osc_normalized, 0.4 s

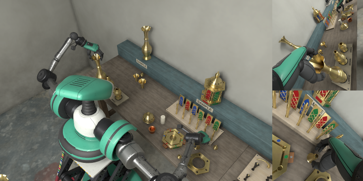R 436 -460 44, 0 0 -100, 99 -14 0, 38, tips 15 21 124, 24 73 125, 6 74 125, -10 40 66, -21 39 60. L 458 399 269, 8 -8 -99, -55 83 -11, 50, tips 17 -12 124, 24 -80 125, 6 -72 126, -10 -43 56, -22 -41 51. Base. Camera -245 -652 1208, 49 48 -73, 65 -76 -7

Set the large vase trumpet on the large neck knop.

[-0.003, -0.002, -0.066, 0.000, 0.000, 0.000, 0.46, 0.001, 0.026, 0.000, 0.000, -0.033, 0.000, 0.000, -0.033, 0.000, 0.000, 0.000, 0.000, 0.000, 0.000, 0.000, 0.000, 0.006, 0.002, 0.000, 0.000, 0.000, -0.63, -0.004, 0.093, 0.000, 0.000, -0.095, 0.000, -0.001, -0.130, 0.001, 0.001, 0.014, 0.039, 0.003, 0.011, 0.028, 0.000, 0.000, 0.000]
